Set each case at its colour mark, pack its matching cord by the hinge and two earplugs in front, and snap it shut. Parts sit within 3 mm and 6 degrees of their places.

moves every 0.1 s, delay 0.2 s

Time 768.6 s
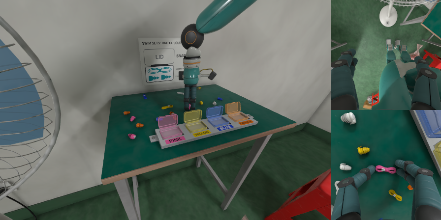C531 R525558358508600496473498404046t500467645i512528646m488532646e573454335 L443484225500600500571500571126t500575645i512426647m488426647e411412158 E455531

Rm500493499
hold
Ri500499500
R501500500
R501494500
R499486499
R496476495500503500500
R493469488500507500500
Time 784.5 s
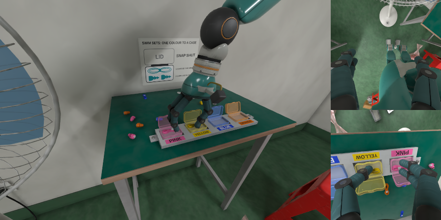C531 R515554320480598493407479469059t500461645i512537647m488538646e584451330 L443484225500600500571500571126t500575645i512426647m488426647e411412158 E455531

R500499499
R501499498
R501496498
R502493498
R505488500
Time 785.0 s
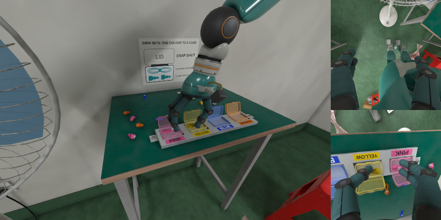C531 R515554319480598493407479469059t500461645i512537647m488538646e584450330 L443484225500600500571500571126t500575645i512426647m488426647e411412158 E455531

R510484504
R517483508
R522486511
R516492508
hold
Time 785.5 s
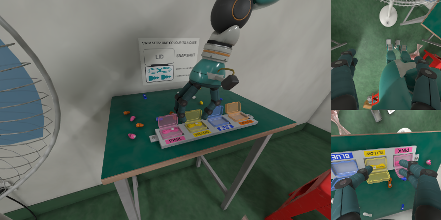C531 R521547321480598493407479469059t500461645i512537647m488538646e592448326 L443484225500600500571500571126t500575645i512426647m488426647e411412158 E455531

hold
hold
R500493500
R500486501500499499500
R497481505500491498500
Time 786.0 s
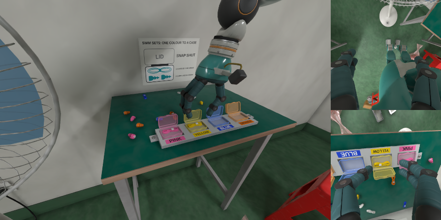C531 R523545323480598493407479469059t500461645i512537647m488538646e597447322 L443484225500600500571500571126t500575645i512426647m488426647e411412158 E455531

R493480509500480498500
R489485514500468496500
R486490517501459495500e469495516
R484494518501455495500
R484496518502454495500
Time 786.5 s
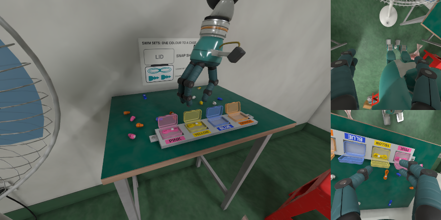C531 R520536327488599488423483439059t500461645i512537647m488538646e595446323 L443484225500600500571500571126t500575645i512426647m488426647e411412158 E455531

R485500517503454496500
R485501517504454497500e469499511
R485503517505454498500e470500509
R485507517505455498500e475503508
R488516515505460499500e479507507
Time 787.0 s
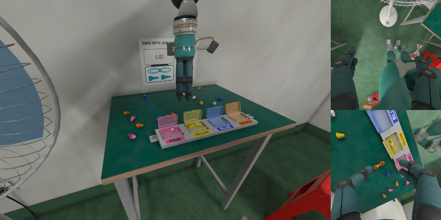C531 R512535337506599491495491401059t500461645i512537647m488538646e577445332 L443484225500600500571500571126t500575645i512426647m488426647e411412158 E455531

R490525512504467500500e482509506
R494530507502480500500
R499530502501493500500
R501519499
R500506500
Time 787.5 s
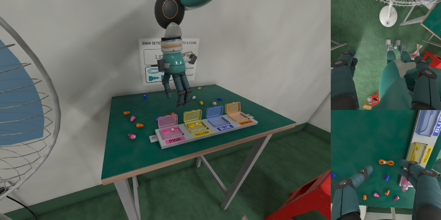C531 R507547343510600502549497413059t500461645i512537647m488538646e565449335 L443484225500600500571500571126t500575645i512426647m488426647e411412158 E455531

hold
hold
R500511503t500496500i500505500m500504500
R500522505500500501500
R500523504
